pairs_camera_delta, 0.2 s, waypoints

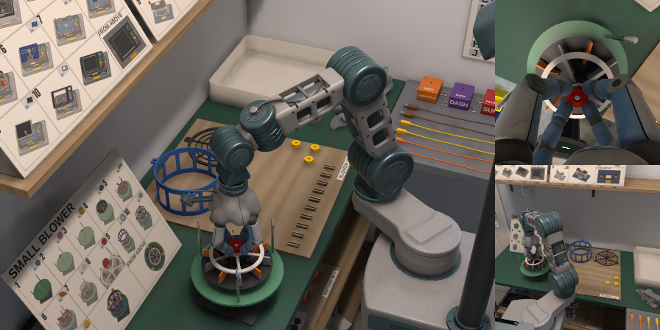R -24 167 1675, 2 76 64, 64 -51 58, 26, tips 0 -23 158, 22 0 158, 0 22 158, -23 0 157. Base. Camera 2218, -2 -77 -64

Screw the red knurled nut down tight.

position x=+0 y=+0 z=+0 rotation rx=+0.2 ry=+7.8 rz=+6.5 grip=+6 thumb thumb_x=+0 thumb_y=-4 thumb_z=+0 index index_x=+4 index_y=+0 index_z=+0 middle middle_x=+0 middle_y=+4 middle_z=+0 ring ring_x=-4 ring_y=+0 ring_z=+0 | base forward=+0 left=+0 turn_left=+0.0
